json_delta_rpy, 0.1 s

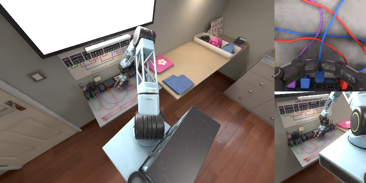R 670 -322 28, 5 5 -100, 13 99 6, 0, tips 0 -14 158, 30 125 156, 0 9 160, -30 123 159. Base. Camera -9 150 995, 41 -42 -81, -72 -69 0

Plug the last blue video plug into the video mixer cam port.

{"arm": {"position": {"x": 3.3, "y": -1.1, "z": 0.3}, "rotation": {"roll": 0.0, "pitch": 0.0, "yaw": 0.3}}}
